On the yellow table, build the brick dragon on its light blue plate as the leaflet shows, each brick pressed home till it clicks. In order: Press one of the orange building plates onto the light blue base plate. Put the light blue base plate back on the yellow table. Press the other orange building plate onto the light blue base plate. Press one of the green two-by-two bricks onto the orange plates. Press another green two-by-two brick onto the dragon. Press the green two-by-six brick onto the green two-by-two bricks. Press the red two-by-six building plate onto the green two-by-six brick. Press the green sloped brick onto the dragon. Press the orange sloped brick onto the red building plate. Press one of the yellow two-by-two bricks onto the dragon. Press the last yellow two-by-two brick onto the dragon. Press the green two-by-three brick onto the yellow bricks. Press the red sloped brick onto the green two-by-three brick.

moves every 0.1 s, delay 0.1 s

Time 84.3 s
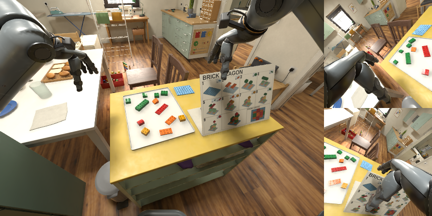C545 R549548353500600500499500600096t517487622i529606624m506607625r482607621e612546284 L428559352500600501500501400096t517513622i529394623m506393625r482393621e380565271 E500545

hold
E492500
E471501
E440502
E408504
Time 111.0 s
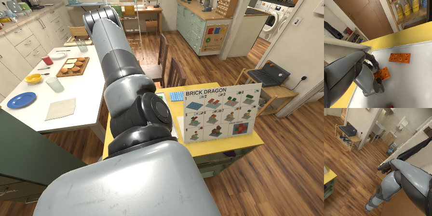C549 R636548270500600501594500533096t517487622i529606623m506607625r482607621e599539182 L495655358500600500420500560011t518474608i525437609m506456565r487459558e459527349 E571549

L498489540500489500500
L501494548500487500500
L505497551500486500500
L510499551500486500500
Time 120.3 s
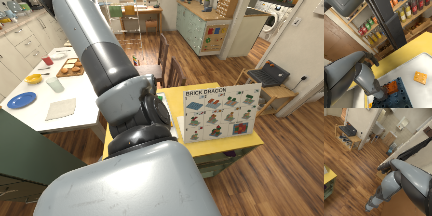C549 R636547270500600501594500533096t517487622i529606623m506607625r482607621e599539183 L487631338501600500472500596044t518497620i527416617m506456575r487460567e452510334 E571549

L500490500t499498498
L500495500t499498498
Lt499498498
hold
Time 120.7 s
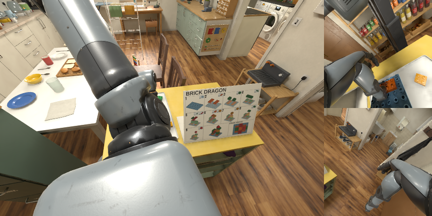C549 R636548270500600501594500533096t517487622i529606623m506607625r482607621e599539183 L486627338500600500472500596041t517494618i527416617m506456575r487460567e451506330 E571549

hold
hold
Lt501500500
Lt500502502i500496504
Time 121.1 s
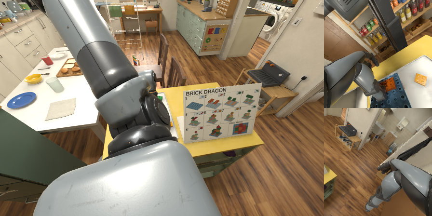C549 R636548270500600501594500533096t517487622i529606623m506607625r482607621e599539183 L486627338500600500472500596040t516493617i527416617m506456575r487460567e451506331 E571549

L500500500t500509505i501488507
Lt500515505i501483506
Lt500517502i501487503
Lt501511500
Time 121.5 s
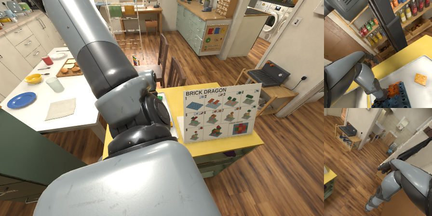C549 R636548270500600501594500533096t517487622i529606623m506607625r482607621e599539183 L486627338500600500472500596059t517504622i528401624m506456575r487460567e451506331 E571549

Li500496500
hold
Lt500503499
hold
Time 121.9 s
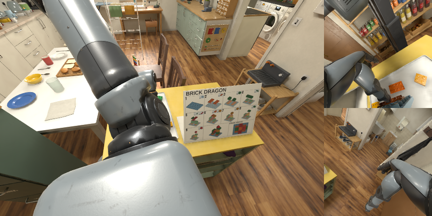C549 R636548270500600501594500533096t517487622i529606623m506607625r482607621e599539183 L486627338501600500472500596069t517512622i529396624m506456575r487460567e451506331 E571549

hold
hold
hold
hold
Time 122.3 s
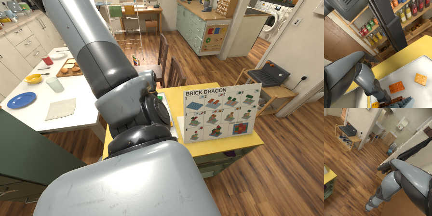C549 R636548270500600501594500533096t517487622i529606623m506607625r482607621e599539183 L486627338501600500472500596071t517514621i529397624m506456575r487460567e451506331 E571549

Lt500499500
hold
Lt500498500
Lt500498500
Lt500497501
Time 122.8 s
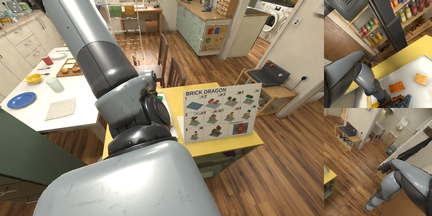C549 R636548270500600501594500533096t517487622i529606623m506607625r482607621e599539183 L486627338501600500472500596069t517512621i529397624m506456575r487460567e451506331 E571549

Lt500497501
Lt500497501
L499497500t499493502i499505500
L496491501t499495501i499510500
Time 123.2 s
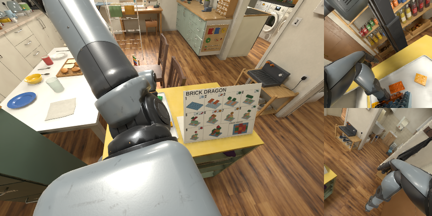C549 R636548270500600501594500533096t517487622i529606623m506607625r482607621e599539183 L486627338501600500472500596065t518508623i529397624m506456575r487460567e451506331 E571549

L488488503501500498500t500494501i500503501
L475492505501499495500t500487501i500506501m500500498r500500498
L462499505501499493500t501478501i499515503m500500497r500500497e502490490
L452504504501499491500t501472499i498526502m500500497r500500497e507492496
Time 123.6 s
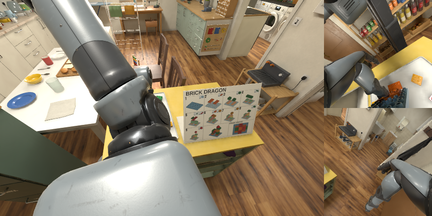C549 R636548270500600501594500533096t517487622i529606623m506607625r482607621e599539183 L481623340504600501472501596053t517499624i528403626m506456575r487460566e449503326 E571549

L447508501501499491500t501479499i499521501m500500497r500500497e507497502
L447511496501500491500t500492500i500509500m500500497r500500497e507502509
L448512489502500490500t499528499i502482497m500500503r500500504e509506516
L449513483502499490500t499535498e509511521
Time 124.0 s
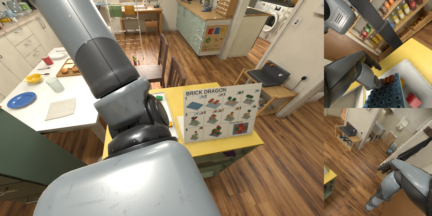C549 R636547270500600501594500533096t517487622i529606623m506607625r482607621e599539183 L460626340518598502471503596014t518473624i526428628m506456571r487460562e452502326 E571549

L452514478502499491500t499534496r500500504e509518525
L456515472502500491500t499520495e509526529
L460515466502500491500e508534532
L464515462502500491500t499503499e507544534
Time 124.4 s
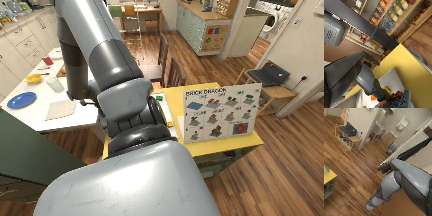C549 R636547270500600501594500533096t517487622i529606623m506607625r482607621e599539183 L440632331533594505470505595061t517510621i528409626m506456574r487460567e456510338 E571549

L469516460502500491500e504554531
L473517458502499491500t500497501
L479516460502499491500t500495501e491556513
L485515466502499491500t500493501e485545503
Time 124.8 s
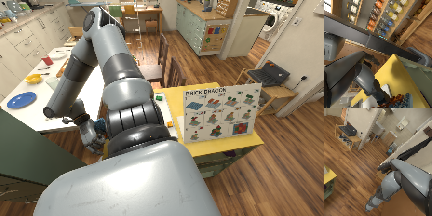C549 R636548270500600501594500533096t517487622i529606623m506607625r482607621e599539182 L426640314546589508469507595064t516512621i528408626m506456575r487460567e457533350 E571549

L490514474502499492500t500491501e483535497
L495513484502500495500e487523496
L499509493501500497500t499495500
L501504498t499497500
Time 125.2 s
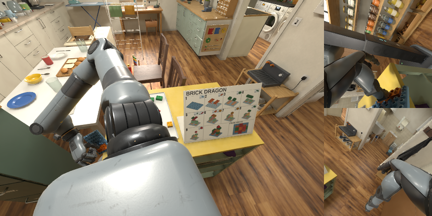C549 R636547270500600501594500533096t517487622i529606623m506607625r482607621e599539183 L422645303556582511469508595054t517503622i528408626m506456575r487460567e452549351 E571549

L501501500t499497500
hold
Lt500498501
hold
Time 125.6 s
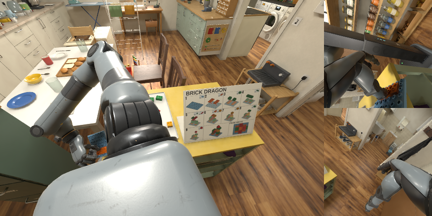C549 R636547270500600501594500533096t517487622i529606623m506607625r482607621e599539183 L422647303556582511469508595050t516499622i528408626m506456575r487460567e451550350 E571549

hold
hold
Lt501499500
L500497500t501498500i500503499
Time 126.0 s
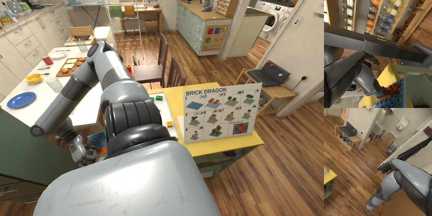C549 R636547270500600501594500533096t517487622i529606623m506607625r482607621e599539183 L422646303556582511469508595049t516498623i528408626m506456575r487460567e451550350 E571549

L500491500i499508499
L500483500t500491501i500504501r500500499e499485499
L500474500t500482500i499511501m500500497r500500497e500475498
L499468500t501472497i499521498e503471498
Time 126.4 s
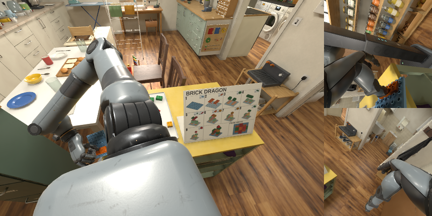C549 R636547270500600501594500533096t517487622i529606623m506607625r482607621e599539183 L422643303556582511469508595043t517495623i527414625m506456575r487460566e451546350 E571549

L500465500i498521497m500500497r500500497e506472498
L501467500t500512500i501493499m500500503r500500502
L501471500t499517502i501487501r500500503
L500478500t499519502i502485501m500500503
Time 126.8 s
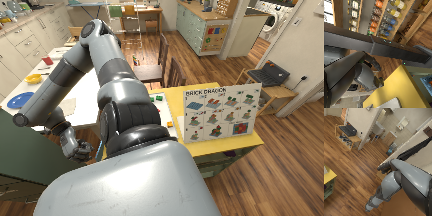C549 R636547270500600501594500533096t517487622i529606623m506607625r482607621e599539183 L422629303556582511470508595012t518472622i526431624m506456572r487460564e453535350 E571549

L499486500
L500493500
L500497500
hold
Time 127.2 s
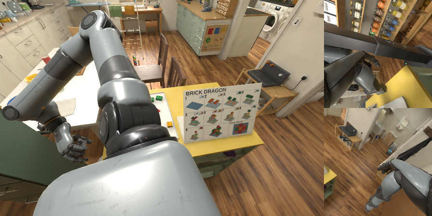C549 R636547270500600501594500533096t517487622i529606623m506607625r482607621e599539183 L422622303556582511470508595038t517491624i527416625m506456575r487460566e456531349 E571549

hold
hold
hold
hold
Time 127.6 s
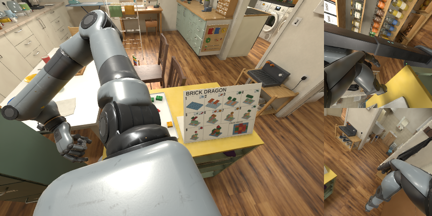C549 R636547270500600501594500533096t517487622i529606623m506607625r482607621e599539183 L422622303556582511470508595039t517491624i527416625m506456575r487460567e456530349 E571549

hold
hold
hold
hold
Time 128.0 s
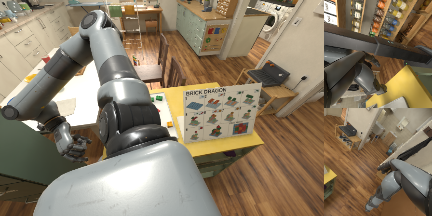C549 R636547270500600501594500533096t517487622i529606623m506607625r482607621e599539183 L422622303556582511470508595039t517491624i527416625m506456575r487460567e456531349 E571549

Lt500501500i500499500
Lt500505500i501494501
Lt500512501i501487501
Lt500517499i502483499
Lt500516498i501486498
Li501491498
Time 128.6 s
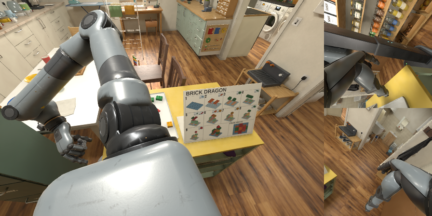C549 R636547270500600501594500533096t517487622i529606623m506607625r482607621e599539183 L422622303556582511470508595057t517503624i528403626m506456575r487460567e456531349 E571549

hold
hold
hold
L506497504500500502500t500496501i499505501
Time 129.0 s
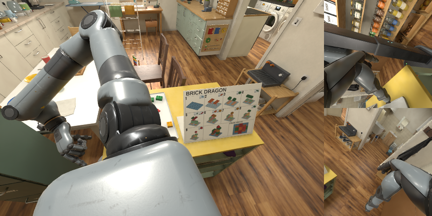C549 R636547270500600501594500533096t517487622i529606623m506607625r482607621e599539183 L422622303556582511470508595071t517512622i529394624m506456575r487460567e456531349 E571549

L514496509499500505500t500490502i499511502
L524500515499501508500t500487501i499512501
L533505520498501509500t500487498i499512497
L540511525498501510500t500489493i499510493
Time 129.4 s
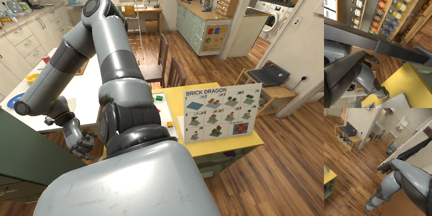C549 R636547270500600501594499533096t517487622i529606623m506607625r482607621e599539183 L429622307549587509470507595053t517501624i528406625m506456575r487460567e461523349 E571549

L544515527498501510500t500488487i499511487
L545518529498501510500t500489486i499511487
L545519529499500510500t500493495i500504498
L545519528499500510500t501493499i500507498m500500498r500500498
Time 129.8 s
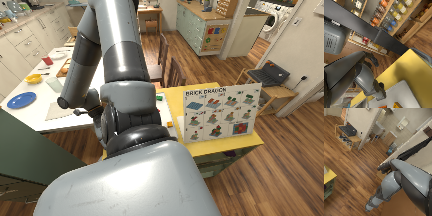C549 R636547270500600501594500533096t517487622i529606623m506607625r482607621e599539183 L448629319535593506470505595030t517486610i527422611m506456575r487460567e471510344 E571549

L545519529499501510500t500498498i500503497m500499500r500500501
L545521529499501510500i500501495m500500501r500500501
L544522528499500510500i500499498m500500501r500500501
L543522527499500510500t500499499i500504498m500500499r500500499
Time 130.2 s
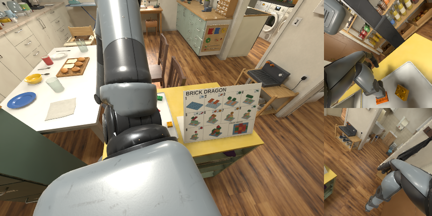C549 R636547270500600501594500533096t517487622i529606623m506607625r482607621e599539183 L467638331521598504470503595026t517483608i527425609m506456575r487460567e475507342 E571549

L540522526499501510500t500500499i500501500m500500499r500500499
L534521522499500510500r500501500
L527519517499500509500m500500501r500500501
L517517511499500507500
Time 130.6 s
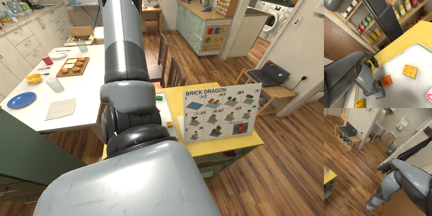C549 R636547270500600501594500533096t517487622i529606623m506607625r482607621e599539182 L483647341506600501471501596025t517482607i526426609m506456574r487460566e474513346 E571549

L508513505500500504500
L503507501
L501502500
hold
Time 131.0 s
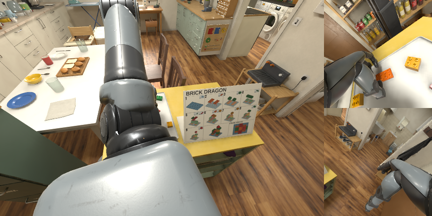C549 R636547270500600501594500533096t517487622i529606623m506607625r482607621e599539182 L486652344500600501471500596026t517483607i527425609m506456575r487460567e472519350 E571549

hold
L500503498
L501507496
L501510496499499501500
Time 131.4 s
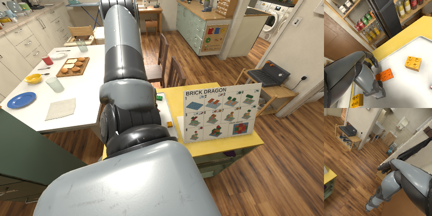C549 R636547270500600501594500533096t517487622i529606623m506607625r482607621e599539183 L486653343500600501471499596026t517483607i527425609m506456575r487460567e472520350 E571549

L500512498
L499512500500500500500
L500510501
L501506500
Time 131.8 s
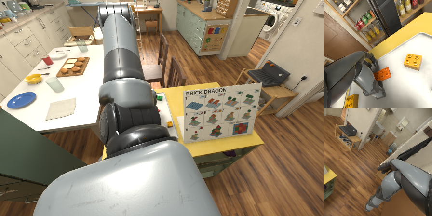C549 R636547270500600501594500533096t517487622i529606623m506607625r482607621e599539183 L486658342500600500471500596026t517483607i527425609m506456575r487460567e469525351 E571549

L500503500
hold
hold
L500500499
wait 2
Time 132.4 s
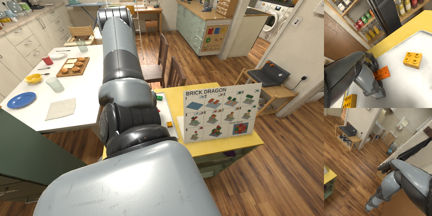C549 R636547270500600501594500533096t517487622i529606623m506607625r482607621e599539183 L486659342500600500471500596026t517483607i527425609m506456575r487460567e467527352 E571549

L500500500
Lt500495501i500506500
Lt500489501i499511500
Lt500489500i499512500
Lt500491500i499510500
Lt500499500
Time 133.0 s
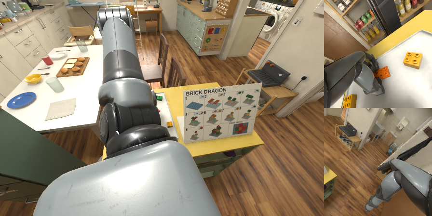C549 R636547270500600501594500533096t517487622i529606623m506607625r482607621e599539183 L486659342500600500471500596013t517474608i526435609m506456575r487460567e467527352 E571549

Lt500504499i500502499r500500499
Lt501500497i500505496m500500497r500500497
Lt501494496i499507495
Lt501489497i499511496m500500497r500500497
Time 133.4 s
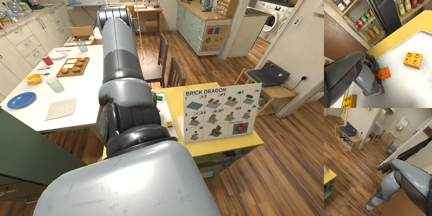C549 R636547270500600501594500533096t517487622i529606623m506607625r482607621e599539183 L486659342500600500471500596012t517476608i525439608m506456575r487460566e467527352 E571549

Lt501491498m500500497r500500497
Li499510496m500500497r500500497
Lt502490496i499511495m500500497r500500497
Li499512495m500500497r500500497
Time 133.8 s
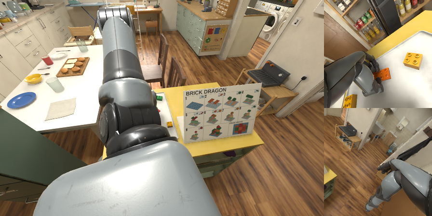C549 R636547270500600501594500533096t517487622i529606623m506607625r482607621e599539183 L486659343500600500471500596008t516473608i525441608m506456570r487460562e467527352 E571549

L500500500m500500497
Lm500500497r500499497
hold
Lt504488494i499513493m500500497
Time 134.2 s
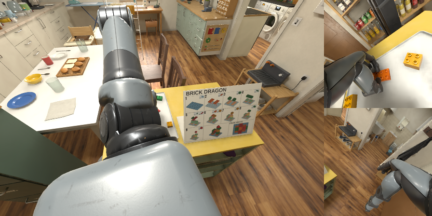C549 R636547270500600501594500533096t517487622i529606623m506607625r482607621e599539183 L486659342500600500471500596007t515472608i525442609m506456567r487459559e468527352 E571549

Lt502493497i499508496m500500499
L500502500t501499499i500501499m500500501r500500501
L500503500t500501500i500499500
Lt500502500i500498500
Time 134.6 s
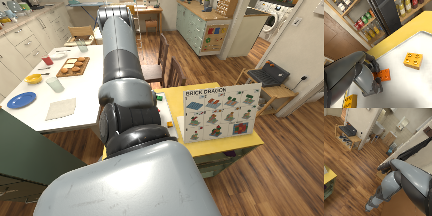C549 R636547270500600501594500533096t517487622i529606623m506607625r482607621e599539183 L486659342500600500471500596007t515472609i525442609m506456565r487459558e467527352 E571549

Lt500503500i500497500
Lt500504501i500496501
Lt501509501i501489500m500500503r500501503
Lt502513501i501487500m500500505r500501505
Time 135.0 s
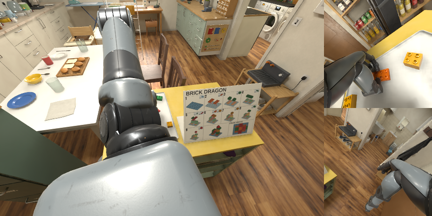C549 R636547270500600501594500533096t517487622i529606623m506607625r482607621e599539183 L486659342500600500471500596010t515474607i525439609m506456566r487459558e467527352 E571549

Lt503513501i501489500m500500506r500501506
Lt503510500m500500505r500500505
Lt501500499i500499500m500500504
Lt500495499r500500502
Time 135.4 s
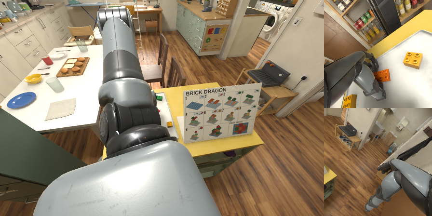C549 R636547270500600501594500533096t517487622i529606623m506607625r482607621e599539183 L486659342500600500471500596030t518487608i526426609m506456572r487460565e467527352 E571549

Lt499494499
hold
hold
L500496500
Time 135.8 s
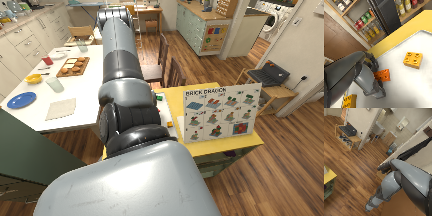C549 R636547270500600501594500533096t517487622i529606623m506607625r482607621e599539183 L486659342500600500471500596024t517482607i526427609m506456575r487460566e467527352 E571549

L500492500
L500488500
L500485500
L500486500
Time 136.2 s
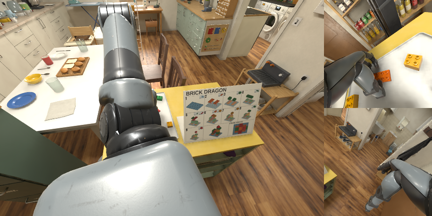C549 R636547270500600501594500533096t517487622i529606623m506607625r482607621e599539183 L486656342500600500471500596024t517481607i526427609m506456575r487460566e469524351 E571549

L500490500
L500495500
hold
hold
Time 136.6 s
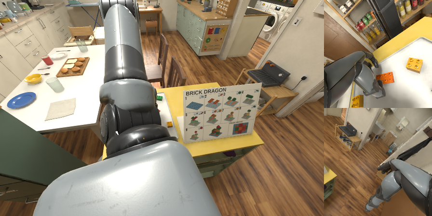C549 R636547270500600501594500533096t517487622i529606623m506607625r482607621e599539183 L486652343500600500471500596024t517481607i526427609m506456575r487460566e472519350 E571549

hold
L500498501500506500500t500501500i500498500
L500497503500512500500
L500500503500512500500
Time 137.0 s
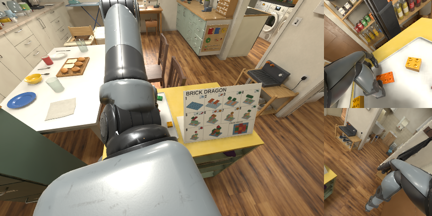C549 R636547270500600501594500533096t517487622i529606623m506607625r482607621e599539183 L486651343500600500477500597025t517482607i526426609m506456575r487460566e472519350 E571549

L500502501500510500500
L500502500
L499501500500502500500
L500500500
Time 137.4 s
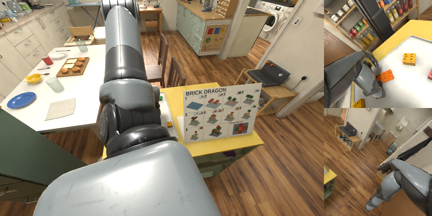C549 R636547270500600501594500533096t517487622i529606623m506607625r482607621e599539183 L486652343500600500488500599026t517482607i527425609m506456575r487460566e472520350 E571549

hold
L500500500
L500503499
L500507499
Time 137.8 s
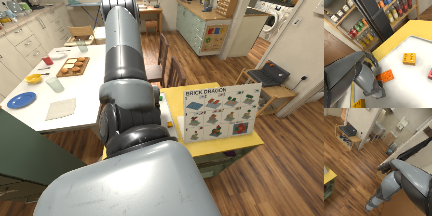C549 R636547270500600501594500533096t517487622i529606623m506607625r482607621e599539183 L486652343500600500488500599026t517482607i527425609m506456575r487460566e472521350 E571549

L500511500
L500513500
L500512500
L500509500
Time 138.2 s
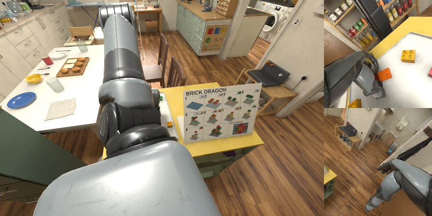C549 R636547270500600501594500533096t517487622i529606623m506607625r482607621e599539183 L486657343500600500488500599026t517482607i527425609m506456575r487460566e469525352 E571549

L500506499
L500503499
L500501500
hold
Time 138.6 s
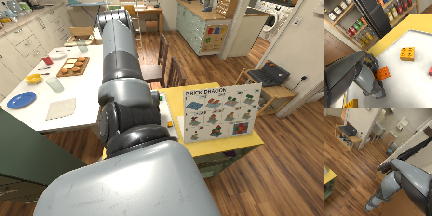C549 R636547270500600501594500533096t517487622i529606623m506607625r482607621e599539183 L486659343500600500488500599026t517482607i527425609m506456575r487460566e467529352 E571549

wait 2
Lt500495500i499506500
Lt500489500i499511500
Lt500489500i499512500
Lt500492500i499511500
Lt500501500i500501499
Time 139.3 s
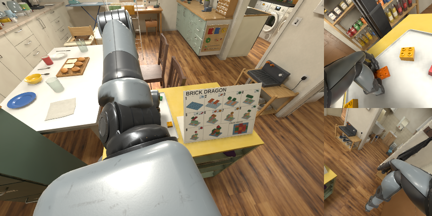C549 R636547270500600501594500533096t517487622i529606623m506607625r482607621e599539183 L486659343500600500488500599013t517474608i526434609m506456575r487460566e467529352 E571549

Lt501502499i500504497m500500499r500500499
Lt501498497i499507495m500500497r500500497
Lt501494497i499509496
Li500507497m500500497r500500497
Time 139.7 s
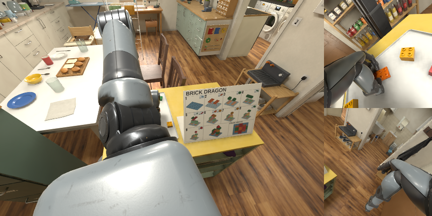C549 R636547270500600501594500533096t517487622i529606623m506607625r482607621e599539183 L486659343500600500488500599013t517475607i525437608m506456574r487460565e467529352 E571549

Lt501490497i499511496m500500497r500500497
Lt501493498i499510496m500500497r500500497
Lt500496498i499508497m500500497r500500497
Lt500497499i499507497m500500497r500500497
